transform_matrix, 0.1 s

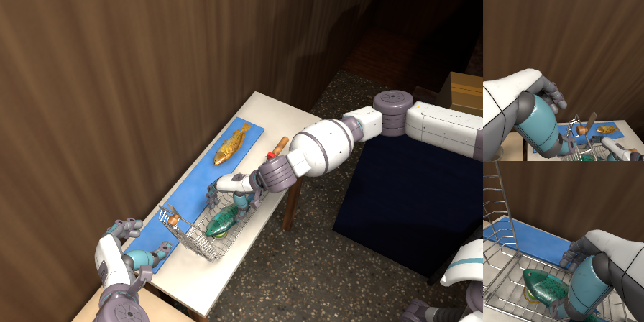R 727 225 78, 2 21 -98, 99 13 5, 69, tips 21 13 153, 34 103 154, 9 102 154. L 666 520 389, 14 -80 -59, -99 -16 -1, 58, tips 21 -19 153, 30 -97 154, 6 -97 154. Base. Camera 260 701 1167, 40 -47 -79, -75 -66 1
right matrix: -0.135 0.991 0.017 0.727 0.969 0.128 0.213 0.225 0.209 0.046 -0.977 0.078; gripper: 0.069; thumb: 0.021 0.013 0.153; index: 0.034 0.103 0.154; middle: 0.009 0.102 0.154
left matrix: 0.090 -0.986 0.137 0.666 -0.584 -0.164 -0.795 0.520 0.807 -0.009 -0.591 0.389; gripper: 0.058; thumb: 0.021 -0.019 0.153; index: 0.030 -0.097 0.154; middle: 0.006 -0.097 0.154
base: 0.000 0.000 0.000

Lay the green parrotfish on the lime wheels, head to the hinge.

right matrix: -0.055 0.997 0.047 0.728 0.994 0.050 0.095 0.223 0.092 0.052 -0.994 0.070; thumb: 0.022 0.013 0.153; middle: 0.009 0.102 0.155
left index: 0.030 -0.097 0.155
